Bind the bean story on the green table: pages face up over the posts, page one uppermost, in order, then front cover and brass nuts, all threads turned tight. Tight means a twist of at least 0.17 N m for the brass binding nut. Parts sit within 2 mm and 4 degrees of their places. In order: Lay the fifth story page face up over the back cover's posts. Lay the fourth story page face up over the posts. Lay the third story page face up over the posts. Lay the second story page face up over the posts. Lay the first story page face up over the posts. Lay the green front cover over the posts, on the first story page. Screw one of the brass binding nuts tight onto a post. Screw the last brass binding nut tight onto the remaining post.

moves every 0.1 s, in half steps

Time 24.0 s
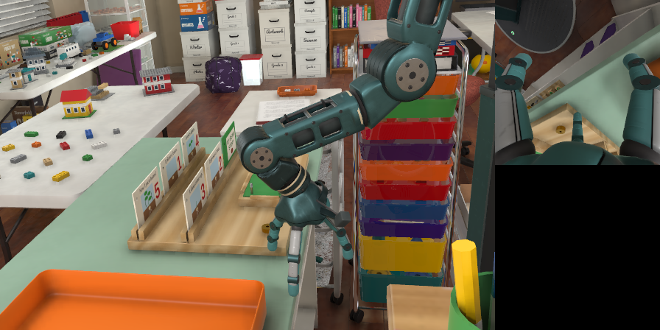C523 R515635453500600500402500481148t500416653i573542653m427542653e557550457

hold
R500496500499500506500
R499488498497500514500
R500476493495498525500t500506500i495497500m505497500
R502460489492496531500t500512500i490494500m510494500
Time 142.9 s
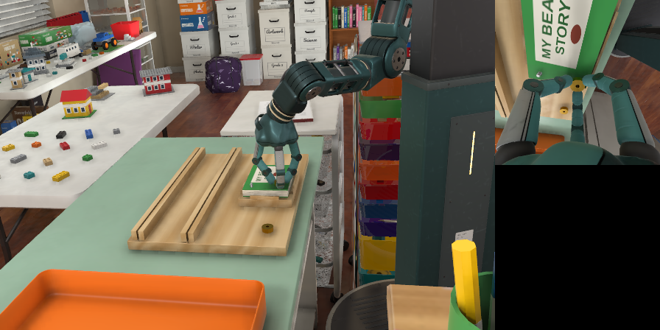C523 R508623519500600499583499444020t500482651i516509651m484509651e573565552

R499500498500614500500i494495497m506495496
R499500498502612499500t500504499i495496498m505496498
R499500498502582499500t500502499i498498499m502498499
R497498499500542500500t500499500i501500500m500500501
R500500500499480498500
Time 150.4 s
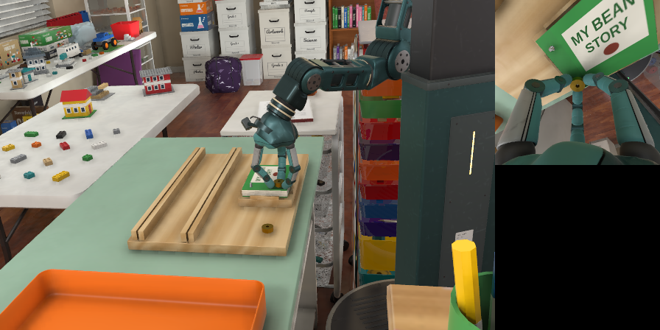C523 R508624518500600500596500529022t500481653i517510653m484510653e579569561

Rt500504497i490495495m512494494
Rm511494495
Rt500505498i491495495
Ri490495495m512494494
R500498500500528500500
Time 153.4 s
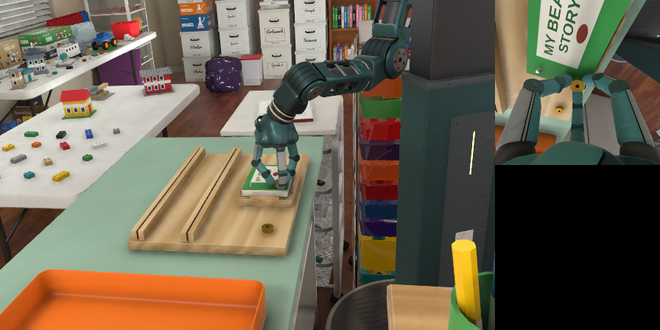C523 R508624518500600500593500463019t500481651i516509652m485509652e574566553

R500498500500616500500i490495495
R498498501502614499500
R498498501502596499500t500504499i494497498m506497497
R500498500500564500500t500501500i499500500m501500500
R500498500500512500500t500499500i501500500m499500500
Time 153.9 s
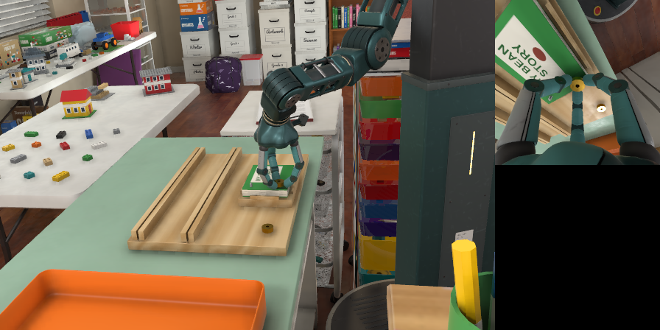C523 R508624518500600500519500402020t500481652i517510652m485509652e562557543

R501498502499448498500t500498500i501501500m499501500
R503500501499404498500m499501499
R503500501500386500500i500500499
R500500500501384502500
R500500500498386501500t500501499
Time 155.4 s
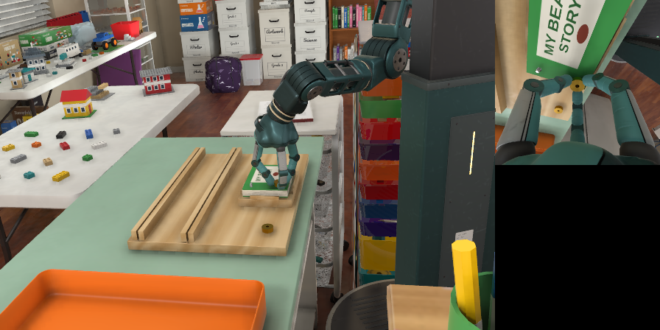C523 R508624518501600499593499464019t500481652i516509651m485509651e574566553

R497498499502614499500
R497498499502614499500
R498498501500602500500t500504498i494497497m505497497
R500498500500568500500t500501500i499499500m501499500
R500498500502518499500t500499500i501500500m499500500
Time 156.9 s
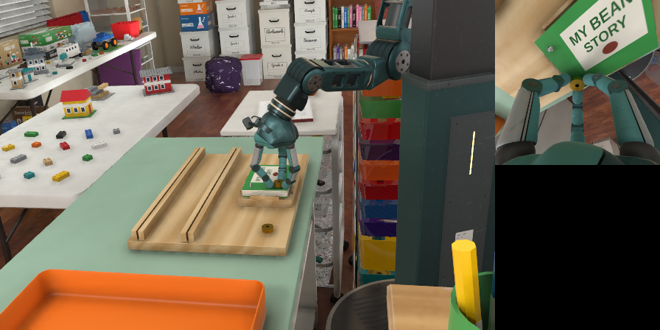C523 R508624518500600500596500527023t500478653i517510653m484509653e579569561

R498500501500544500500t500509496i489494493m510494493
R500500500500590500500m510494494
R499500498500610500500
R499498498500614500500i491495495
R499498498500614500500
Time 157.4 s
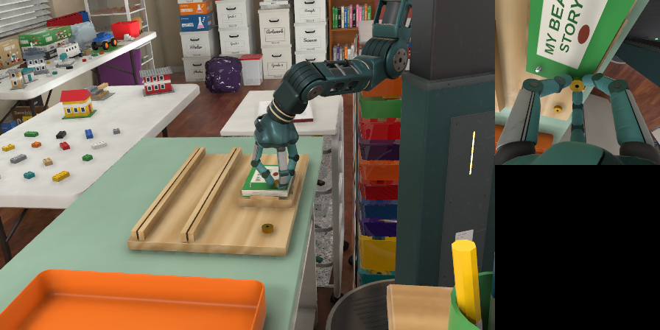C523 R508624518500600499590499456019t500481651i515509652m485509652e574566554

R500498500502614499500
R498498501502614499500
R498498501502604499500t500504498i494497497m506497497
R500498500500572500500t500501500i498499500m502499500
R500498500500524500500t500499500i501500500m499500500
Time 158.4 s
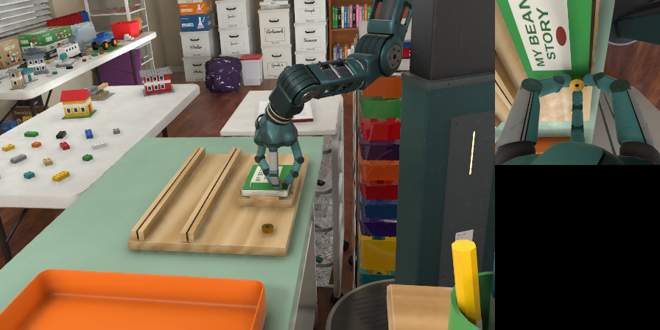C523 R508624518501600500579499439023t500479651i517510652m483510652e572564551

R499500503498386501500t500498501i501501501m502499501
R501500502498386501500m503498501
R500500500499396503500
R498500501499428503500t500502499i496498498m503498498
R498500501500462500500t500506497i492495496m507496495
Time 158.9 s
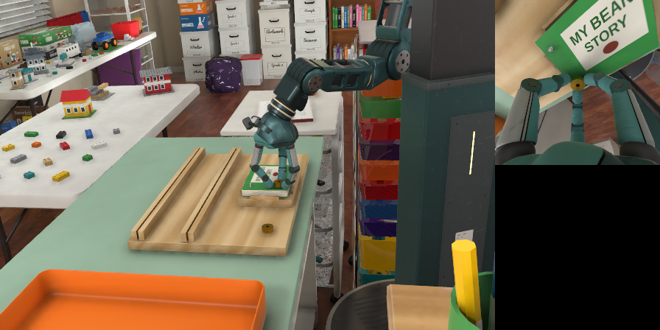C523 R508624518500600500596500526024t500478652i518510653m484509653e579569561

R499500503500486500500t500509496i489493494m510494493
R498500501500496500500t500507498
Rt500504499i492495496m508495496
Rt500504499i491495496m509495496
R500500500500514500500m510494495
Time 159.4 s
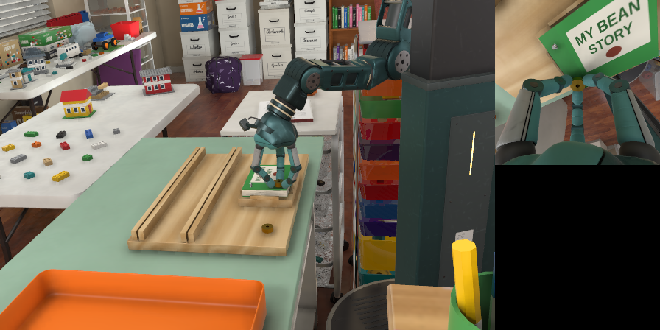C523 R508624518500600500595500533020t500481651i516509651m485509652e579569561

R500500500500552500500i490495496
R500500500500590500500
R500500500500610500500t500505498
R500500500500614500500
R500498500500614500500
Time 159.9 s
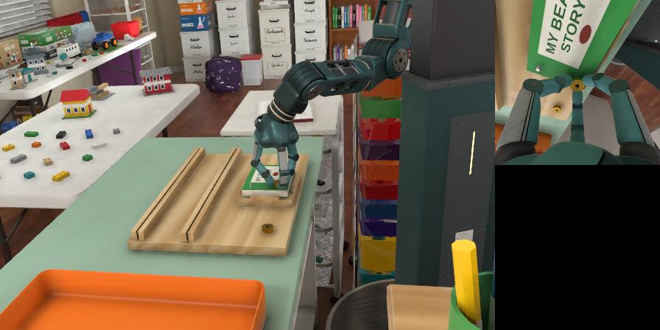C523 R508624518500600500591500458020t500481651i516509652m485509652e575566554

R500498500500614500500
R500500500500614500500
R500498500502606499500t500503499i493497497m507496497
R500498500502576499500t500501499i498499499m502499499
R498498501500532500500t500499500i501500500m499500500
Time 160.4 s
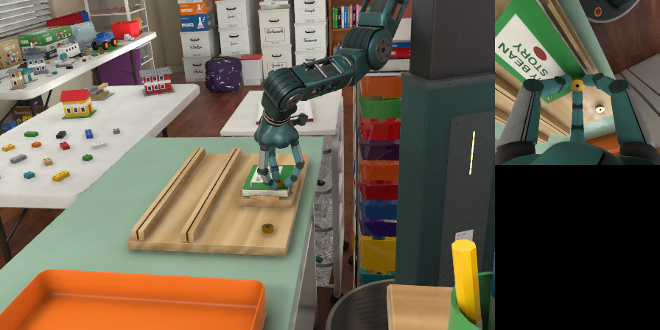C523 R508624518500600500521500402020t500481651i516509652m484509652e562557543

R500500500499466498500t500499500i501501500m499501500
R502500499499412498500t500499500
R503500501500390500500
R501500502499386503500
R500500500498386501500
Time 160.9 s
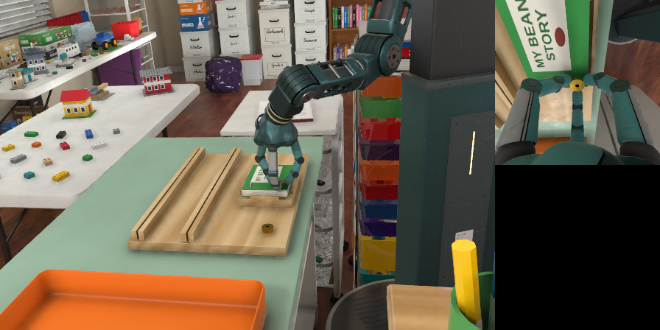C523 R508624518501600500578499437024t500479651i517510652m483510652e572564551

R501500502500384500500t500498501i498499500m503499500
R499500503500386500500i497498500m504498500
R499500503499394503500
R498498501499426503500t500501500i498499499m502499499
Rt500505498i494497497m506496496
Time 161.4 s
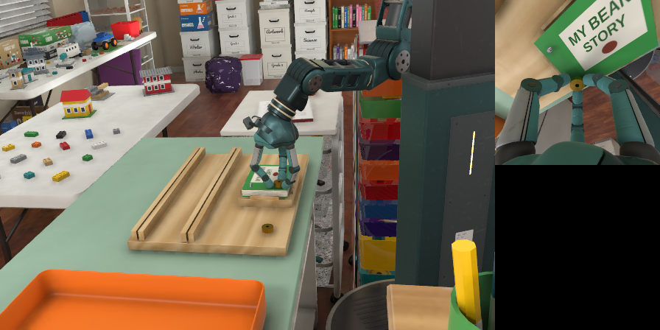C523 R508624518500600500597500525023t500478652i517510653m484509653e579569561

R498502501499532498500t500508497i490494495m510494494
R500502500499584498500t500507497i490494494m511494494
R499500498500608500500i491495495
R499500498501614502500
R498498501501614502500
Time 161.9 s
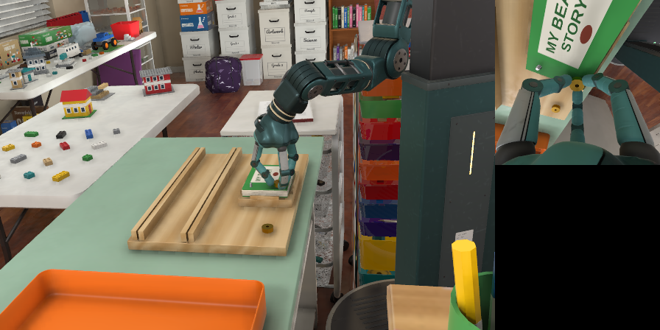C523 R508624518500600499592499460019t500481651i515509651m485509652e575567554

R498498501502614499500
R498498501502616499500
R500498500502608499500t500504499i493496497m508495496
R500498500500578500500t500501500i498499499m503498499
R498498501500536500500t500499500i501500500m499500500
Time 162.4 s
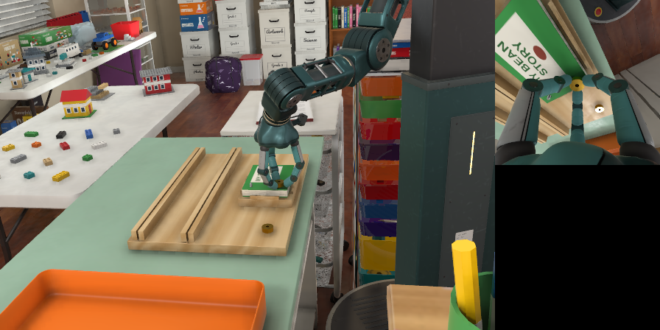C523 R508624518500600500527500404020t500480651i516509652m485509652e562558543

R501500502500472500500m499501500
R500500500499418498500
R503500501500390500500
R501500502500386500500
R501500502500386500500
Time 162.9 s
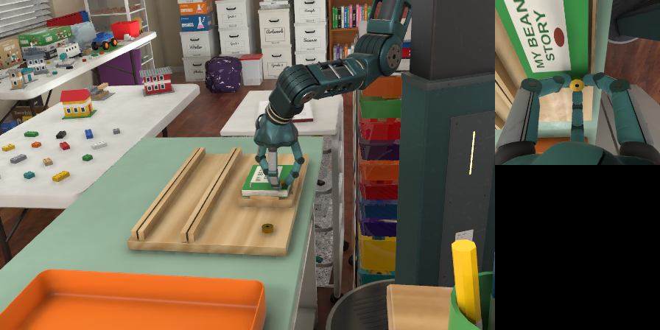C523 R508624518501600500577499436023t500479651i517510652m483510652e571564550

R500500500500386500500t500498501i501500500
R500500500498386501500t500501500i497498499m504497498
R499500503498392501500t500505499i492496497m508495496
R499498503499422503500t500507497i489494495m511494495
R498498501499464503500
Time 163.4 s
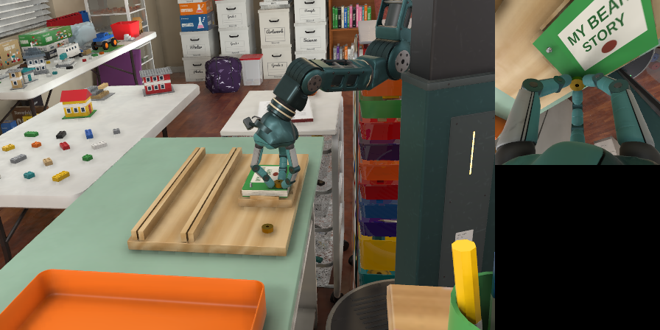C523 R508624518500600500597500524020t500480651i516509652m485509651e579569560

R498500501500526500500
R498502501500578500500t500503499i494496497m506496497
R498500501500606500500i495497498
R498498501500612500500i494496497m507496497
R498500501502616499500t500505498i492496496m508495496
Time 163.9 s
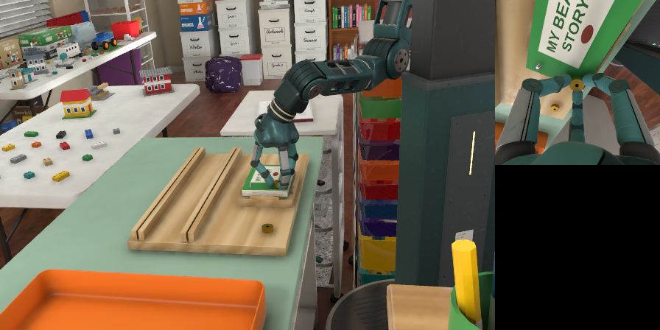C523 R508624518500600499593499463020t500480651i516509652m485509652e575567555

R498500501502616499500i491495496m510494495
R500498500502614499500
R500498500502610499500t500504498i493496497m508495496
R498498501502580499500t500502500i497499499m503498499
R499498503500542500500t500499500i501500500m499500500
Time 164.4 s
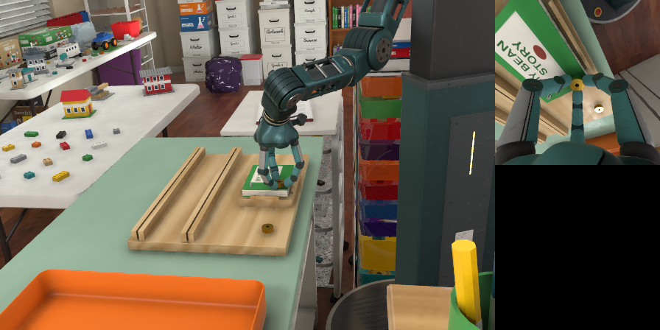C523 R508624518500600500523500403020t500480651i516509652m485509652e562558543

R501500502500478500500m499501500
R500500500500422500500
R503500501500392500500
R501500502500386500500
R501500502500386500500
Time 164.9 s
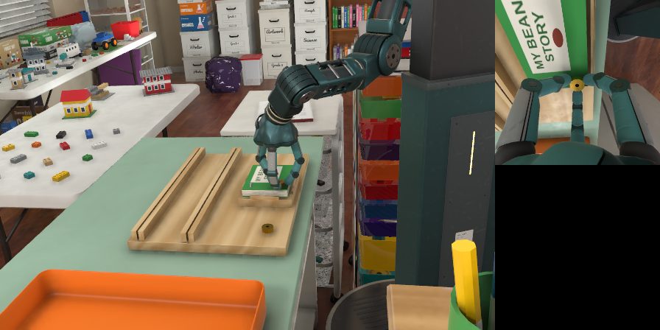C523 R508624518501600500575499434023t500479651i517510652m483510652e571564550

R500500500498386501500t500500501i499499500m499501500
R500500500498386501500t500503501i501500500
R501500502498390501500
R498500501499418503500t500500499i499500500m501500500
R498500501499456503500t500503498i494497498m505497498
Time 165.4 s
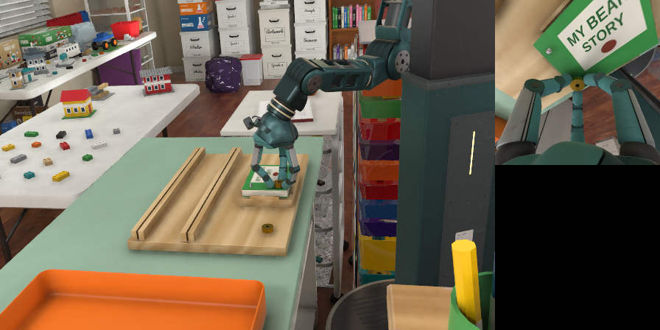C523 R508624518500600500597500523023t500480653i518510652m483510652e579569560

R500500500500518500500t500505497i490495496m509495496
R501500502501574497500
R500500500500606500500i493496497m507496497
R500500500501614502500
R500500500501614502500t500505498i492495496m508495496
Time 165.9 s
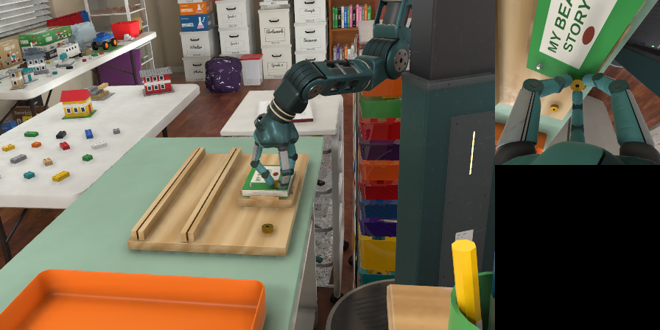C523 R508624519500600500593500464020t500481651i516509652m484509652e575567555

R499498498500614500500t500506498i491495496m509494496
R499498498500614500500t500507497m510494495
R499500498500612500500t500506498i492495496m508495496
R500498500502586499500t500502499i497498498m503498498
R500498500502548499500t500499500i501500500m499500500
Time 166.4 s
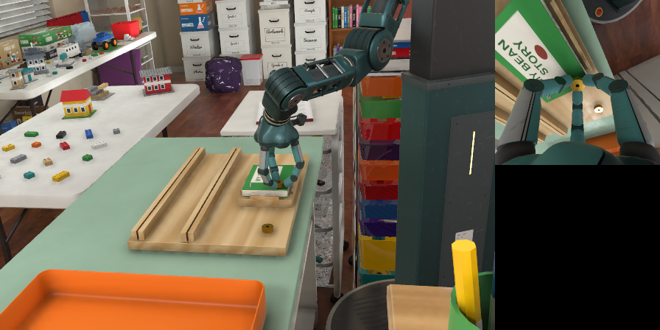C523 R508624519500600500524500403020t500482651i516509652m484509652e563558544

R500500500499486498500t500498500m499501500
R500500500499426498500
R503500501500392500500
R501498502498386501500
R501500502498386501500
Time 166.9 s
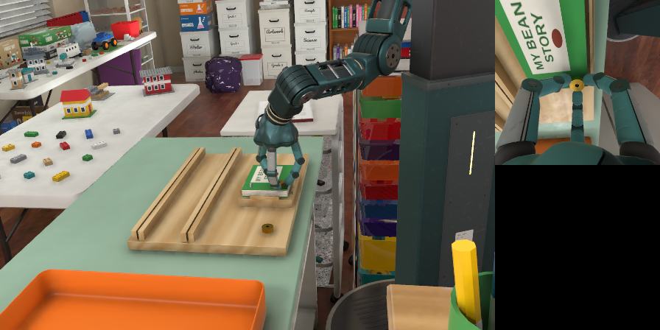C523 R508624518501600500574499433023t500479652i517510652m483510652e571564550

R500500500500386500500t500500501m500500501
R500500500501386502500t500498501i501500501m503498501
R500500500499388503500
R499500503498414501500m504497500
R498500504498450501500m505497500
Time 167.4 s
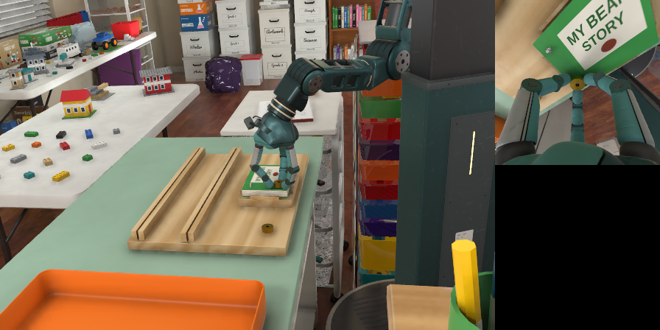C523 R508624518500600500597500523024t500477653i518510653m484509653e579569560

R498500501500478500500t500503499i496498498m504497498
Rt500507498i491495496m509495495
Rt500509496i487493494m512493492
R499500503500500500500
hold
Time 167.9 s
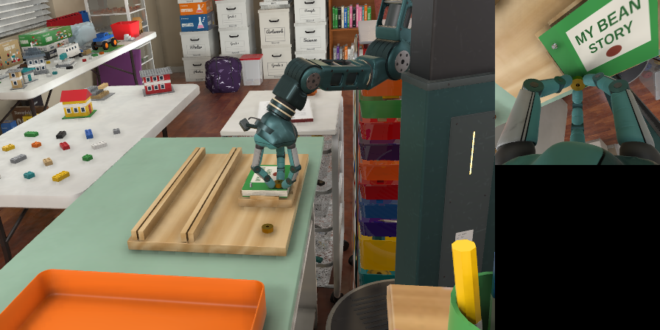C523 R508624518500600500595500532019t500481651i516510652m485508652e579569561

R498500501500502500500t500505498i490494495m511494494
R498500501500536500500
R501500502500578500500i489494495
R500500500500604500500t500503499i492496496m509495495
R498500501502612499500
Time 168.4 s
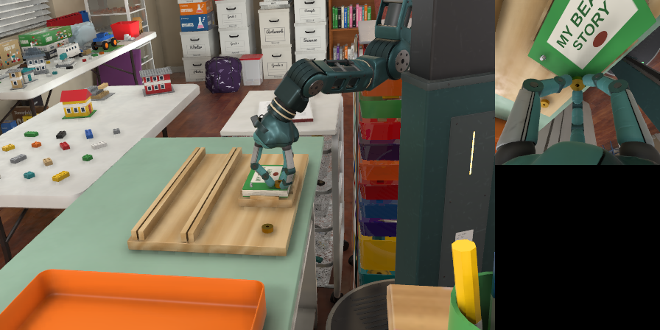C523 R508624518501600499599499487020t500481651i516509652m485508652e577568557

R498498501502614499500t500505498i491495496m510494495
R500498500501616502500t500506498i490495495m512493494
R500500500501616502500i490495495
R500498500500614500500t500505498i491495496m511494495
R500498500502588499500t500502499i496498498m505497498
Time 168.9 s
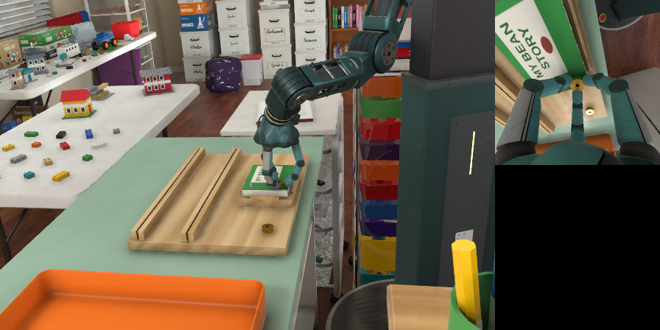C523 R508624518500600499538499407019t500481651i516509652m485509652e565560545

R498498501502552499500t500499500i501500500m499500500
R500498500500492500500
R500500500499430498500t500498500i501501500m498501500
R503500501499394498500
R501500502500386500500
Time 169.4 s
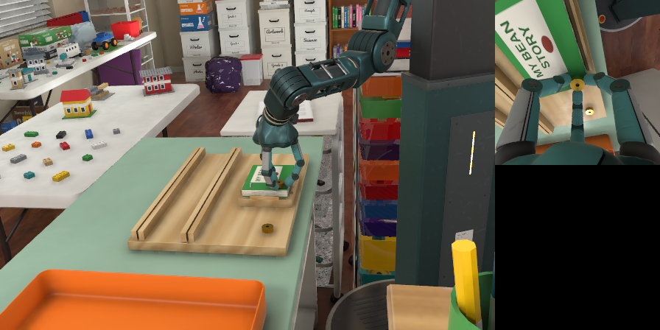C523 R508624518501600500557499418024t500479652i518510652m483510653e567562547

R501500502499386503500t500501500
R500500500498386501500t500499501i499500500m502499500
R500500500500386500500t500503501i496498500m505497500
R501500502500388500500t500503501
R499500503499412503500t500505500i500500499m501499499
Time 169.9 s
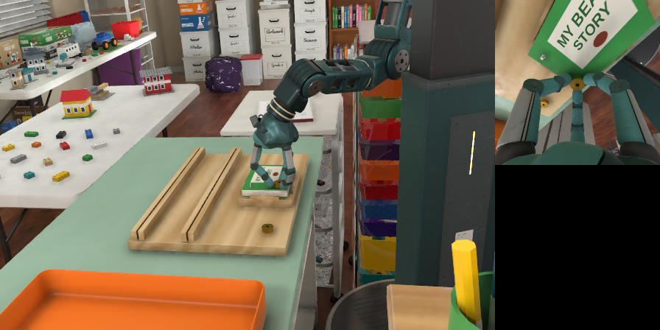C523 R508624518501600501600499508022t500480653i517510653m485509654e578569559

R498500501499448503500t500502499i497498499m504498498
R498500501500506500500t500504497i493496496m509495495
R501500502499566498500t500505497i490494496m512493494
R500500500500600500500i491495496
R500500500501612502500
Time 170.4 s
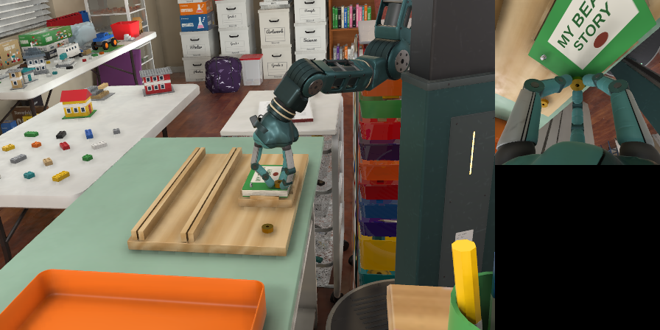C523 R508624518501600500599499489020t500481652i516509652m485509653e577568557

R500498500500616500500t500506497i491495496
R500498500500616500500t500507497i490495495m513493493
R497500499502614499500i489494495
R497498499502614499500i490495495
R500498500500592500500t500503499i495497498m506497498
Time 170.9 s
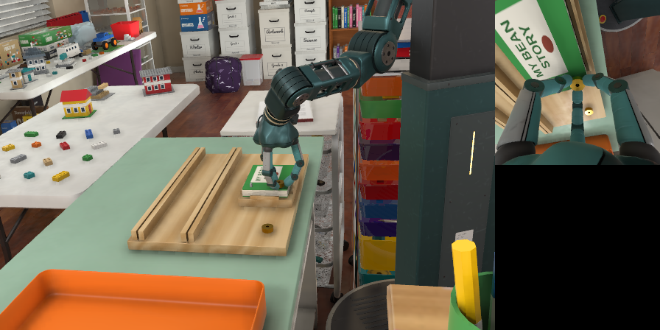C523 R508624518500600500549499413019t500481652i516509652m485508653e565560545

R500498500500556500500t500499500i500500501m499500500
R500498500500498500500i501501500
R500500500500436500500t500498500i501501500m498501500
R503500501500398500500t500498500i502501499m498501500
R503500501500386500500
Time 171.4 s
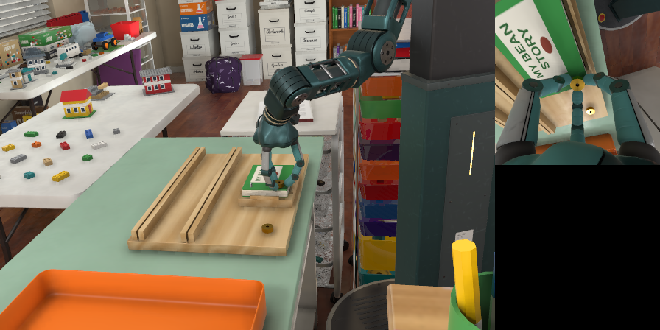C523 R508624518501600500555499416024t500479652i518510653m483510653e567561547

R501500502500384500500
R501500502500384500500i500500501m500500499
R501500502498386501500t500504500i496498500m506497499
R500500500498388501500
R498500501499410503500t500504501i495497500
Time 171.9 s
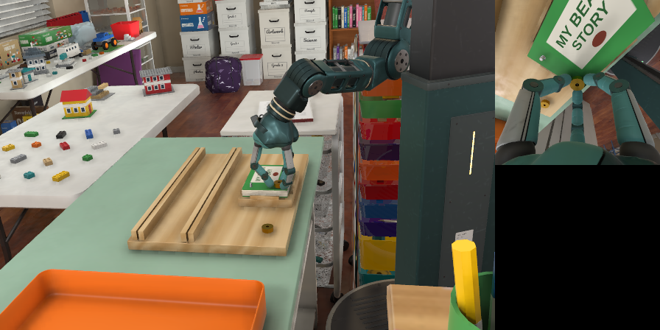C523 R508624518501600500600499506022t500480653i517510653m485509653e578569559

R498500501499444503500t500501500i498499499m502499499
R499500503500500500500t500504498i493496497m507496496
R499502503500560500500t500507496i489494494m511494494
R500502500500598500500t500508496i488493494m513493493
R500500500500610500500i489494494
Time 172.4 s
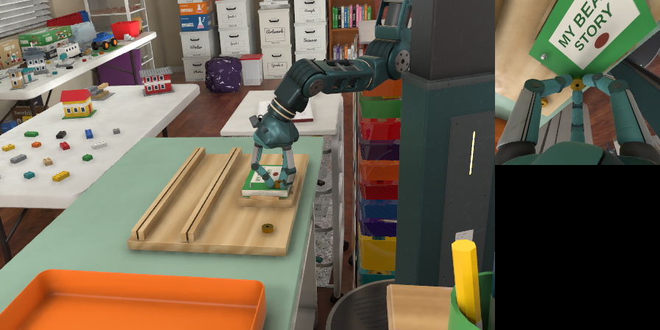C523 R508624518500600500600500490019t500481652i516509652m485509653e578568558

R500498500500614500500
R500498500502616499500
R499498498502614499500
R497498499500614500500
R498498501500596500500t500504498i495497497m506497497
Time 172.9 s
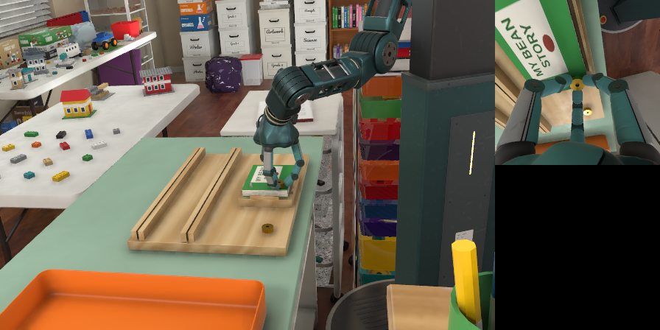C523 R508624518500600499542499409019t500481652i516509652m485509653e566560546

R501498502502562499500t500501500i499500500m500500501
R500498500502504499500t500499500i501500500m499501500
R500500500500442500500t500498500i501501500m499501500
R502500499498400501500t500497499i501501499m498501499
R503500501500386500500t500498500
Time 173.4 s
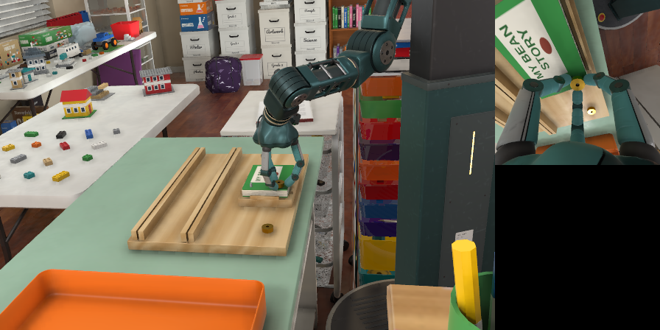C523 R508624518500600500553499415024t500479652i518510653m483510653e567561547

R501500502500386500500i501501500
R501500502500386500500m498501500
R499500503498386501500t500504500i497498500m504498500
R501500502498386501500t500505500i496498500
R498500501499406503500
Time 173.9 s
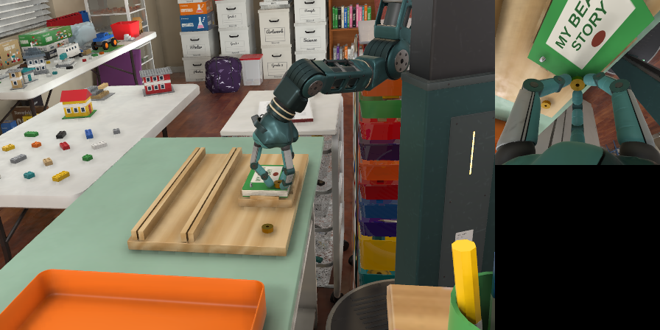C523 R508624518501600500600499504023t500480653i517510652m484509653e578569559

R498500501499440503500t500501499i499499499m502499499
R498500501500470500500t500504498i495497497m506497497
R500500500500488500500t500505497i492495495m509495495
hold
Ri492496497
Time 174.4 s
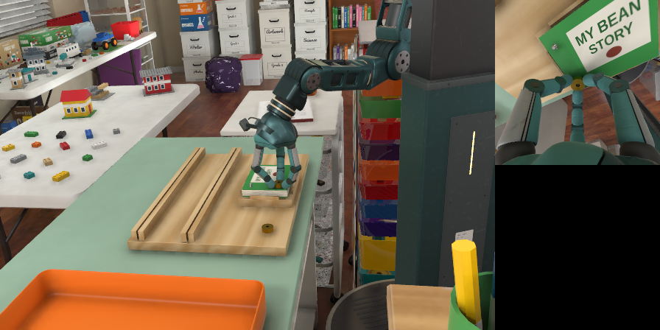C523 R508624518500600500595500533020t500482652i516510652m485509652e580569561

hold
R500498500500524500500
R501500502502566499500m508496496
R500500500502598499500
R500498500500610500500
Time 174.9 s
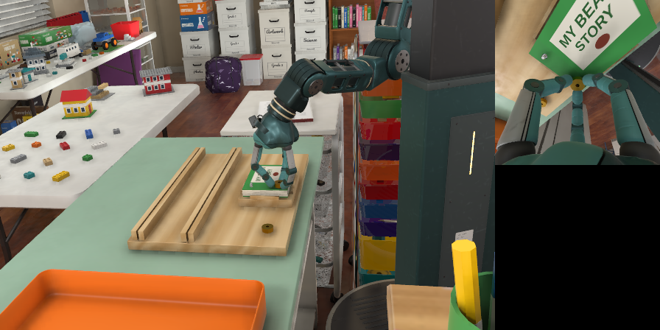C523 R508624519501600500600499492020t500482652i516509652m485509652e578568558

R500498500500614500500t500506498i491495496m510495495
R500500500500614500500i490495495m511494495
R499500498500614500500t500507497m511494494
R499498498500616500500
R500498500502598499500t500504498i494497497m506497497
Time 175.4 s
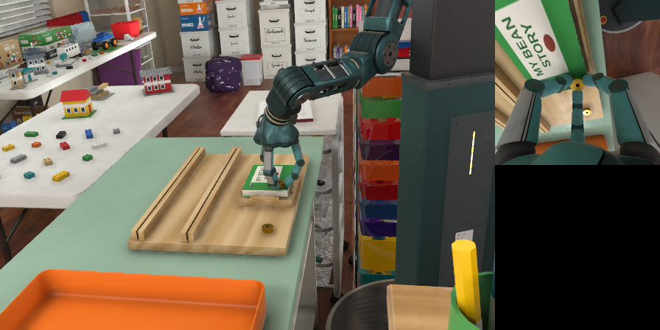C523 R508624518500600499543499410019t500482652i516509652m485509652e566560546

R498498501502564499500t500501500i499500500m501500500
R500498500500512500500t500499500i501500500m499500500
R502498499500448500500t500498500i501501500m499501500
R502500499500402500500t500498500i502501500m498501500
R501500502500386500500
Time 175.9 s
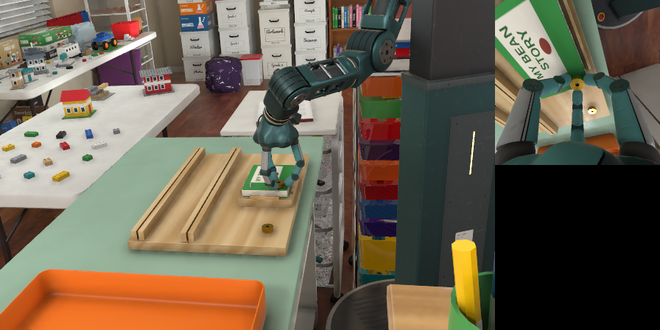C523 R508624518501600500552500414024t500479652i518510652m483510653e567561546

R501500502500386500500t500499500
R501500502500386500500m498501500
R501500502498386501500t500504500i495497500m505497500
R501500502498386501500i495497500m505497500
R498500501499402503500t500502500
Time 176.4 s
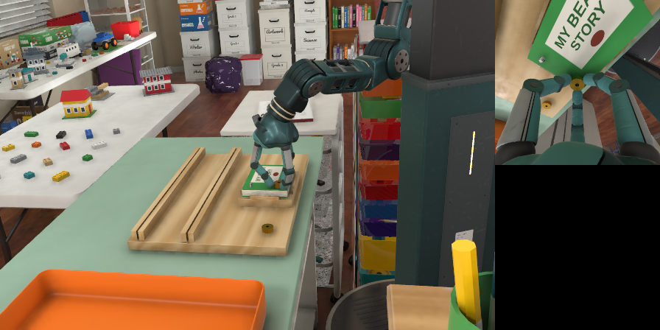C523 R508624518501600500600499501022t500480653i517510653m484509653e578568558

R498500501499436503500t500502499m503499498
R498500501500488500500t500504498i494496496m507496496
R501502502502548499500t500508497i489494494m511494494
R500500500502592499500t500508496i488493493m512493493
R500500500500610500500i489494494m512493494
